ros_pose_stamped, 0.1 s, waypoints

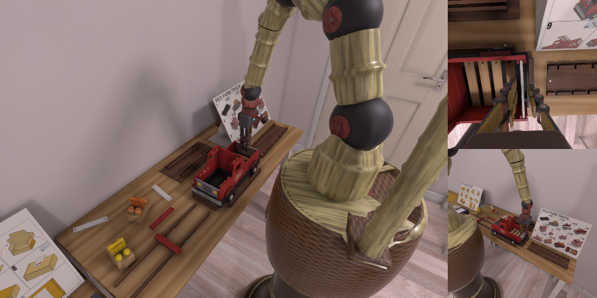R 371 -381 105, 0 0 -100, -26 -96 0, 22. Base. Camera 178 557 799, 25 -76 -60, -95 -32 1
pose: {position: {x: 0.3706, y: -0.3813, z: 0.1053}, orientation: {x: -0.991, y: 0.133, z: 0.000, w: 0.000}}
gripper: {position: 0.0220}
base: {forward: 0.0000, left: 0.0000, turn_left: 0.000}

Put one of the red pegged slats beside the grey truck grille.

pose: {position: {x: 0.3704, y: -0.3818, z: 0.1103}, orientation: {x: -0.991, y: 0.132, z: -0.003, w: 0.001}}
base: {forward: 0.0000, left: 0.0001, turn_left: 0.000}
